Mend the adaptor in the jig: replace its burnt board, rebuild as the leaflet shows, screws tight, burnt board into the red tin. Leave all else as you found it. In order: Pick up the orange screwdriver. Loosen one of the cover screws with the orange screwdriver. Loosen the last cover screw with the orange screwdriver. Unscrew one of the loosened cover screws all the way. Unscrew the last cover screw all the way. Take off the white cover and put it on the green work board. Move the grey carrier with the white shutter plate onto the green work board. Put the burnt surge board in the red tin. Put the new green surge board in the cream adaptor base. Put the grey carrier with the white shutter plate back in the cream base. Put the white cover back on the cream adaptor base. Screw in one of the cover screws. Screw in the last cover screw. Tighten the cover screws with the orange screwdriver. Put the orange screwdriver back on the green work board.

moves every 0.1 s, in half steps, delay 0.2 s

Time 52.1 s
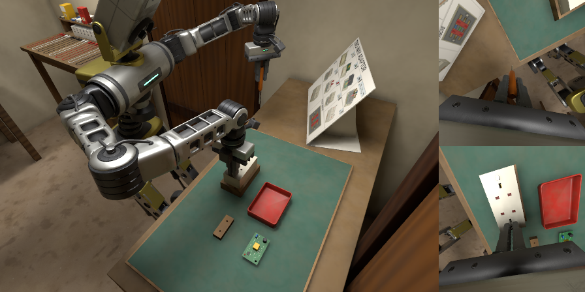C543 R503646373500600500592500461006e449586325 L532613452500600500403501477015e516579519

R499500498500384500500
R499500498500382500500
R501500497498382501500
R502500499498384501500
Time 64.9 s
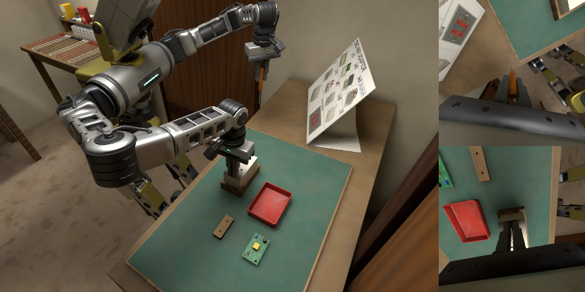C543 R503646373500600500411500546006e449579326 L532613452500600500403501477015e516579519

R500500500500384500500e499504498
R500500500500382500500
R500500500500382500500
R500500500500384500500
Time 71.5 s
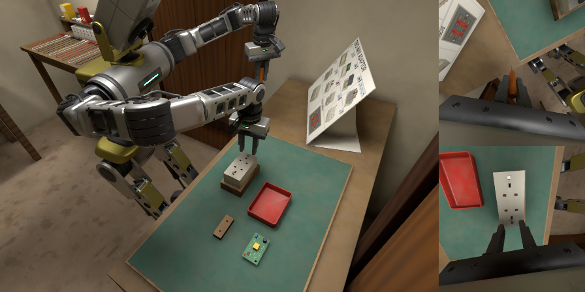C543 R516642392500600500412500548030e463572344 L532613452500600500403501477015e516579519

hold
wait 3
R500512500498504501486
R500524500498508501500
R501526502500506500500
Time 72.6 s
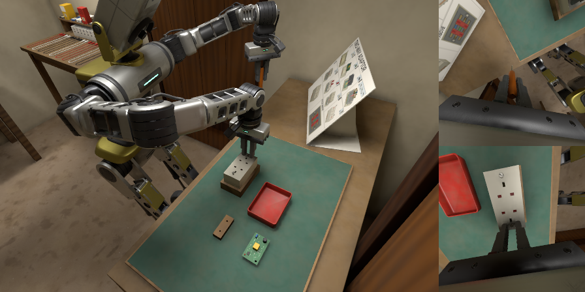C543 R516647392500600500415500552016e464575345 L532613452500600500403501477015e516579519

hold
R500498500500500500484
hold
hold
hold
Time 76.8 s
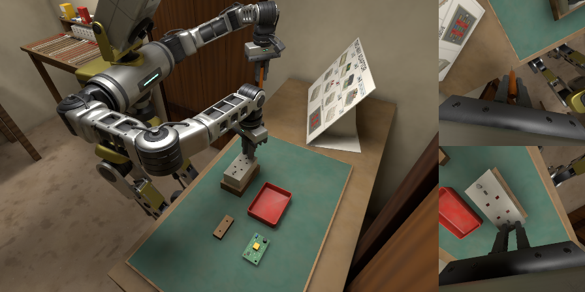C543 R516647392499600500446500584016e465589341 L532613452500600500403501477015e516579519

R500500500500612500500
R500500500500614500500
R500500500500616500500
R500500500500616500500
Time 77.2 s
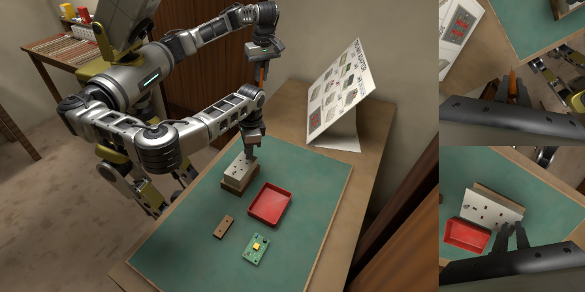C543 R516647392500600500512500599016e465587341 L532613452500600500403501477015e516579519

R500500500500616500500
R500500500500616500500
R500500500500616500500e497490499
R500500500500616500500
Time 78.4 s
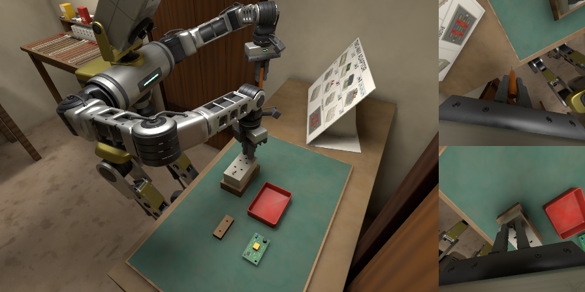C543 R516647392500600500534500406016e465582342 L532613452500600500403501477015e516579519

R500500500500616500500
R500500500500616500500
R500500500500618500500
R500500500500618500500
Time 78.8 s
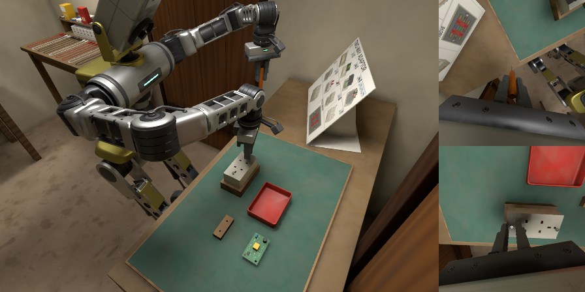C543 R516647392500600500448500414016e464580343 L532613452500600500403501477015e516579519

R500500500500616500500
R500498500500614500500
R500500500500616500500
R500500500500608500500e501482508
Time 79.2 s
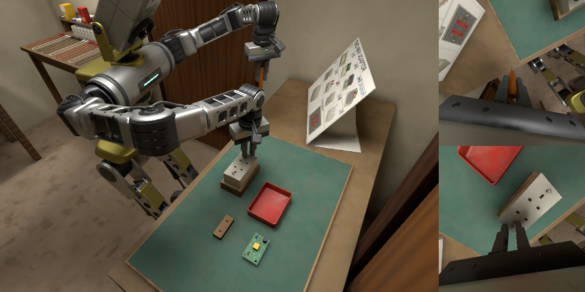C543 R516647392500600500401500487016e464577344 L532613452500600500403501477015e516579519

R500500500500566500500
R500500500500522500500
hold
hold
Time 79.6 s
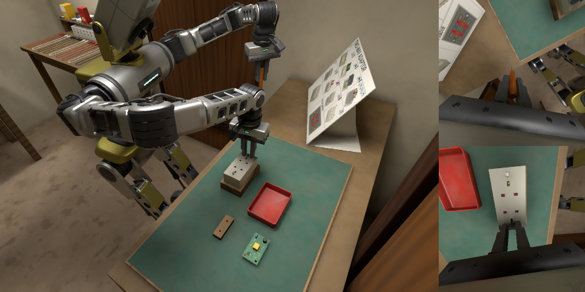C543 R516647392500600500412500548016e464574345 L532613452500600500403501477015e516579519

R500500500500500500484
hold
hold
hold
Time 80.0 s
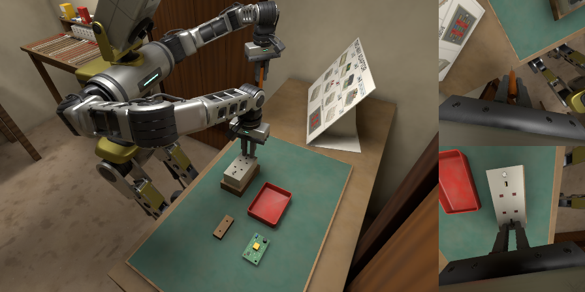C543 R516647392500600500412500548006e464574345 L532613452500600500403501477015e516579519

R500500500500474500500
R500500500500426500500
R500500500500392500500
R500500500500384500500
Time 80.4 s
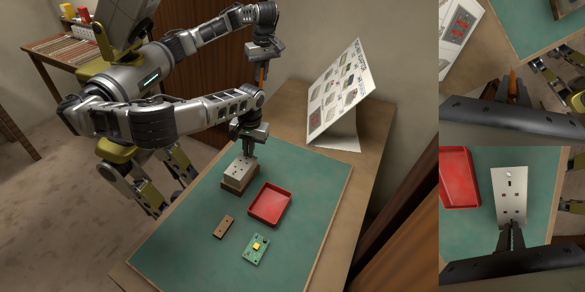C543 R516647392500600500403500523006e464576344 L532613452500600500403501477015e516579519

R500500500500384500500
R500500500498384501500
R500500500500382500500
R500500500500382500500
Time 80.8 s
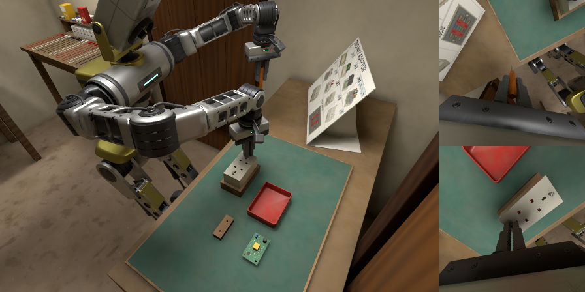C543 R516647392500600500421500439006e465579343 L532613452500600500403501477015e516579519

R502498499500384500500
R502498499500384500500e499504498
R500500500502382499500
R500500500501382497500
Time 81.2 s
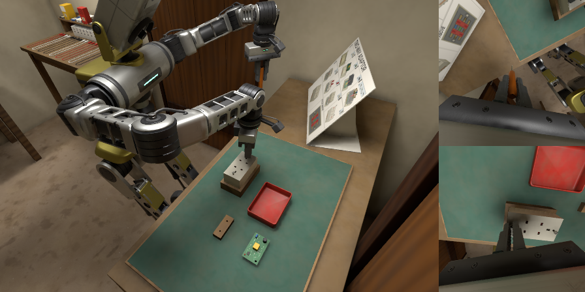C543 R516647392500600500498500400006e465582342 L532613452500600500403501477015e516579519

R500500500499382498500
R500500500500384500500
R500500500500384500500
R500500500500382500500
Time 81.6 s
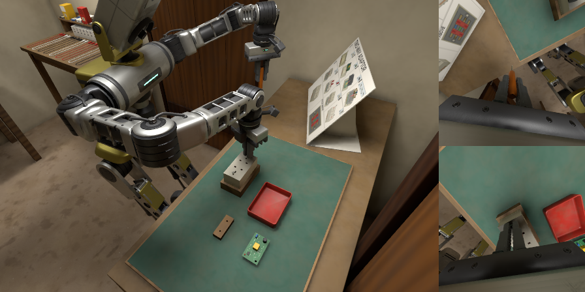C543 R516647392500600500577500437006e465584341 L532613452500600500403501477015e516579519

R500500500500382500500
R500500500500384500500e500500500
R500500500500384500500
R500500500500382500500
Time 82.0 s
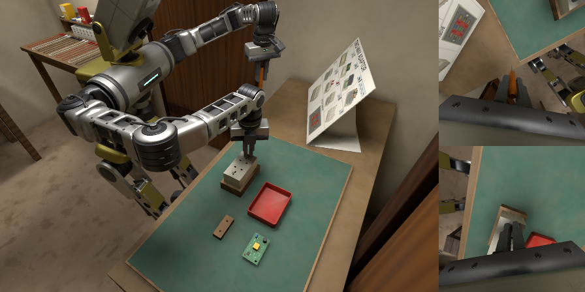C543 R516647392500600501598500521006e465585341 L532613452500600500403501477015e516579519

R500498500500382500500
R500498500500382500500
R500500500500384500500
R500500500500384500500
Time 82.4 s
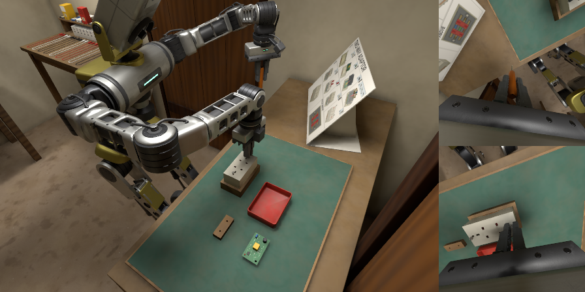C543 R516647392500600501544500590006e465587341 L532613452500600500403501477015e516579519

R500500500500382500500
R500500500499382498500
R500500500499410498500
R500500500500458500500
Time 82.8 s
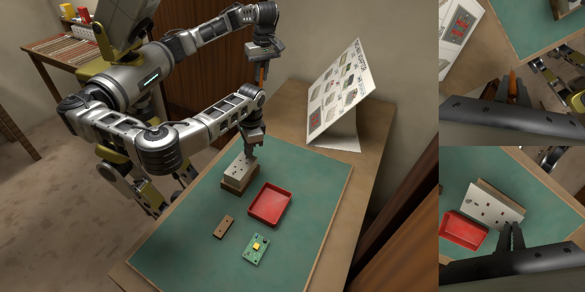C543 R516647392500600500457500590006e465589341 L532613452500600500403501477015e516579519

hold
hold
R500500500500500500510
hold
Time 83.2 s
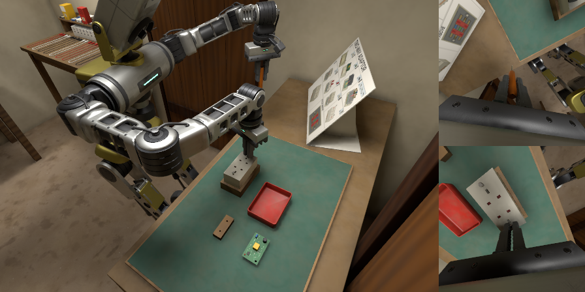C543 R516647392500600500441500581006e465589341 L532613452500600500403501477015e516579519

hold
hold
R500500500500508500500
R500500500500550500500e501490502
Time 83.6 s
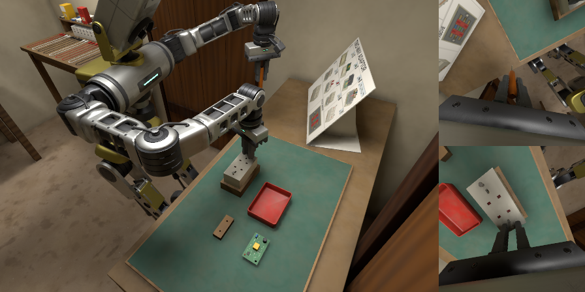C543 R516647392500600500441500581016e465589341 L532613452500600500403501477015e516579519

R500500500500594500500
R500498500500614500500
R500498500500616500500
R500500500500616500500
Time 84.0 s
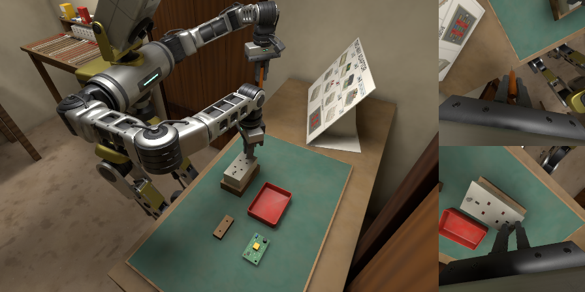C543 R516647392500600500497500600016e465588341 L532613452500600500403501477015e516579519

R500502500500618500500
R500500500500618500500
R500500500500616500500e498486501
R500500500500616500500
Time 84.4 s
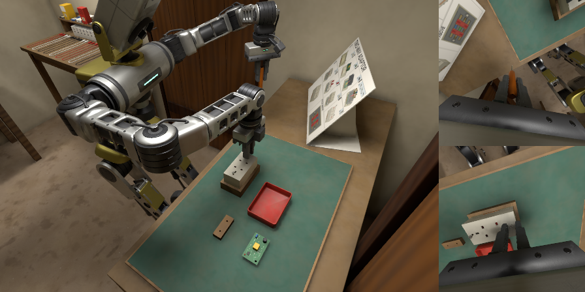C543 R516647392500600500576500565016e465587341 L532613452500600500403501477015e516579519

R500498500502618499500
R500500500502618499500
R500500500500618500500
R500500500500616500500
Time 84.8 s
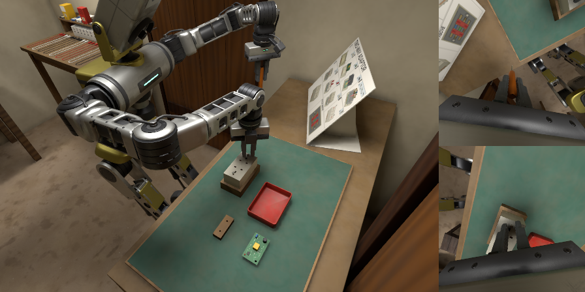C543 R516647392500600501598500481016e465585341 L532613452500600500403501477015e516579519

R500500500500616500500
R500500500500618500500
R500500500500618500500
R500500500500616500500e499482504
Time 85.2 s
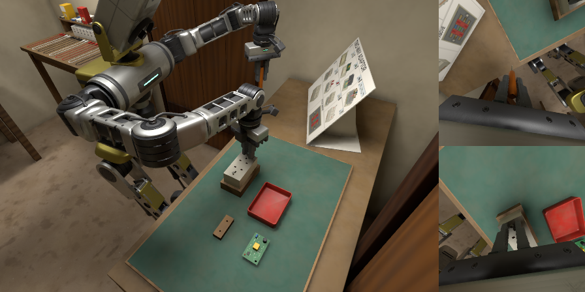C543 R516647392500600500546500411016e465583342 L532613452500600500403501477015e516579519

R500500500500616500500
R500500500500618500500
R500500500500618500500
R500500500500616500500
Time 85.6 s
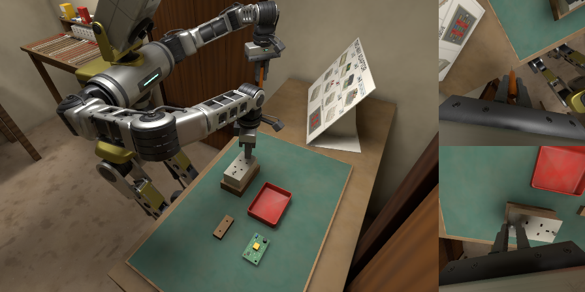C543 R516647392500600500459500409016e465580343 L532613452500600500403501477015e516579519

R500500500500616500500
R500500500500618500500
R500500500500618500500
R500500500500616500500
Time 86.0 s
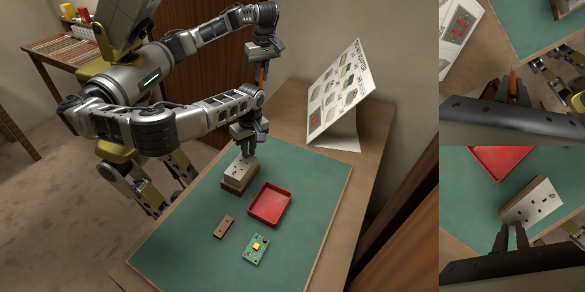C543 R516647392500600499403500475016e465578343 L532613452500600500403501477015e516579519

R500500500500608500500e498480507
R500498500500568500500
hold
hold
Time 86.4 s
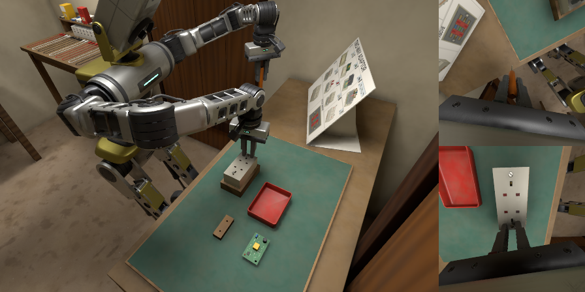C543 R516646392500600499412500547016e464574345 L532613452500600500403501477015e516579519

R500500500500500500500
hold
hold
R500502500500500500484
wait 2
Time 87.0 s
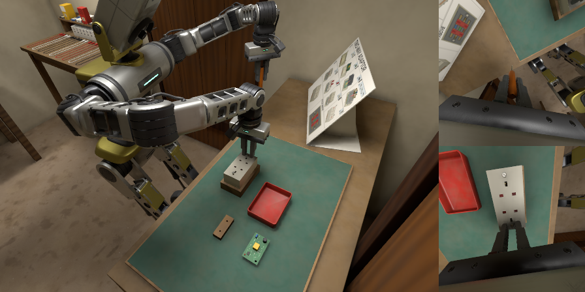C543 R516646392500600499412500548016e464574345 L532613452500600500403501477015e516579519

hold
R499500498500492500500
R499500498500450500500
R500500500500406500500
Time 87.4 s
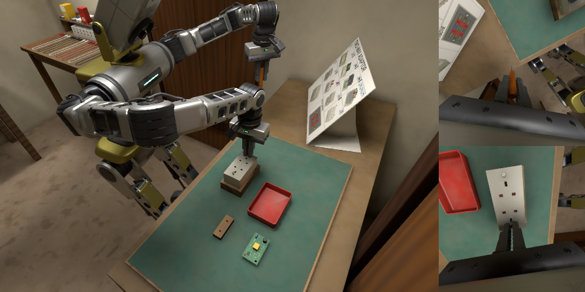C543 R516647392500600499412500547006e464574345 L532613452500600500403501477015e516579519

R500500500500386500500
R500500500500384500500
R500500500500384500500
R502500499500382500500
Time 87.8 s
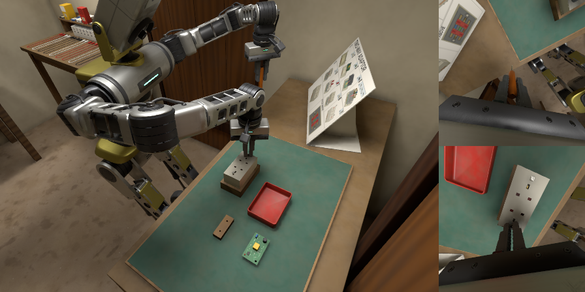C543 R516647392500600500402500479006e464578343 L532613452500600500403501477015e516579519

R502500499500382500500
R502500499500384500500
R500500500499384498500
R500500500499382498500e499504496
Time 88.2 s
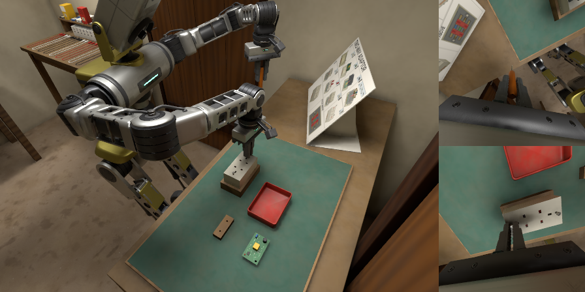C543 R516646392500600500455500411006e465581342 L532613452500600500403501477015e516579519

R500500500500382500500
R502500499500382500500
R502500499500384500500
R500500500500384500500
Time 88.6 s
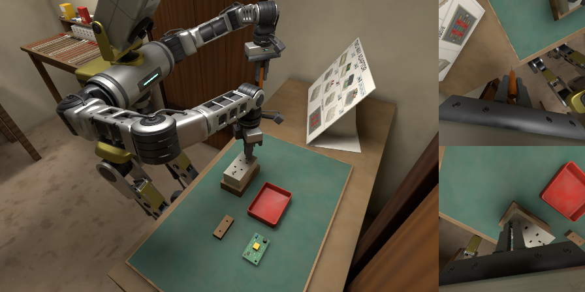C543 R516646392500600500542500409006e465583342 L532613452500600500403501477015e516579519

R500500500500382500500
R500500500500382500500
R500500500500384500500
R500500500500384500500
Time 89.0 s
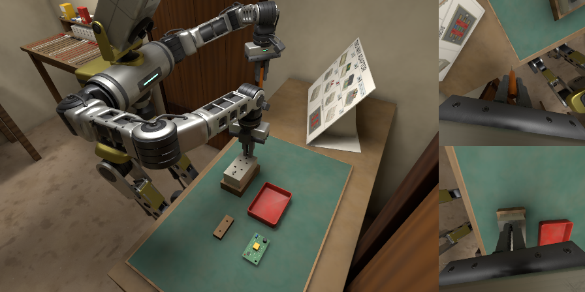C543 R516646392500600500597500477006e465585341 L532613452500600500403501477015e516579519

R500500500500382500500
R500500500500382500500e500502500
R500500500500382500500
R500500500498382501500
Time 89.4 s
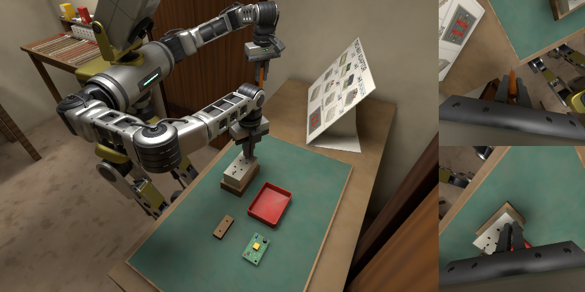C543 R516646392500600501579499562006e465587341 L532613452500600500403501477015e516579519

R500500500498384501500
R500500500500384500500
R500500500500382500500
R500500500500390500500
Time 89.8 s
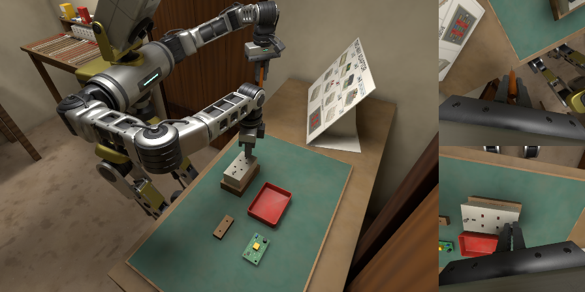C543 R516646392500600500501500600006e465588341 L532613452500600500403501477015e516579519

R499500498500434500500
R499500498500478500500
hold
hold
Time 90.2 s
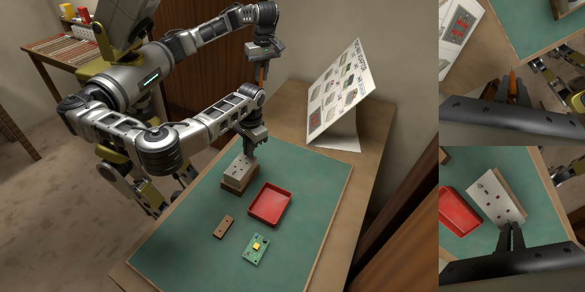C543 R516646392500600500441500581006e465589341 L532613452500600500403501477015e516579519

R500500500500500500510
hold
hold
R500500500
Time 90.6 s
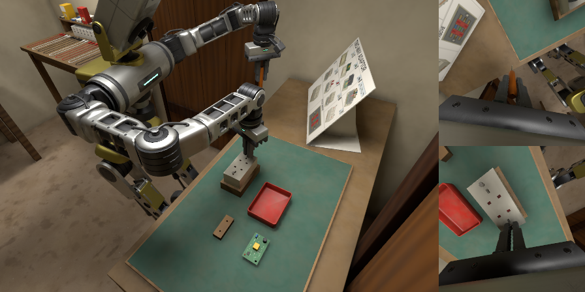C543 R516646392500600500441500580016e465589341 L532613452500600500403501477015e516579519

R500500500500508500500
R500500500500550500500
R500500500500594500500e501490502
R500500500500614500500
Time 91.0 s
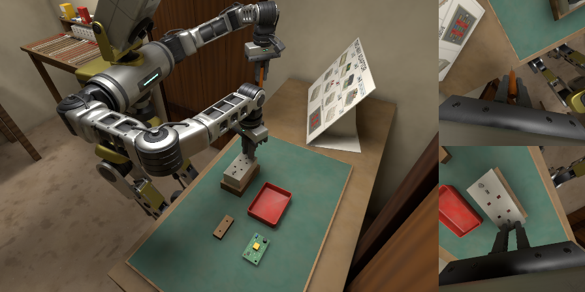C543 R516646392500600500455500589016e465589341 L532613452500600500403501477015e516579519

R500500500500618500500
R500500500500616500500
R500500500500616500500
R501500502500618500500
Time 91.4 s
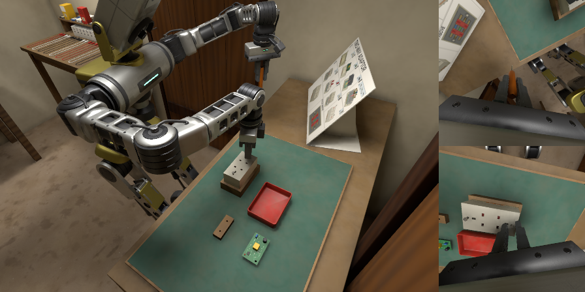C543 R516646392500600500540500592016e465587341 L532613452500600500403501477015e516579519

R500500500500618500500e497490499
R500500500500616500500
R500498500500616500500
R500498500502618499500
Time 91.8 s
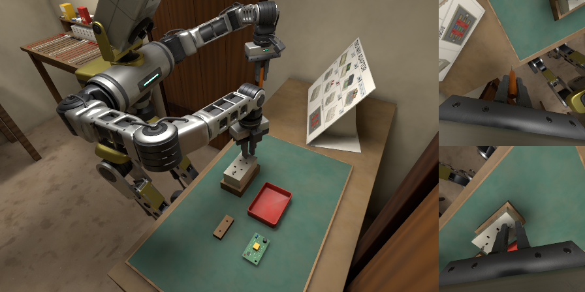C543 R516646392500600500597500525016e465586341 L532613452500600500403501477015e516579519

R500500500502618499500e497490499
R500502500500618500500
R500500500500616500500
R500498500500616500500
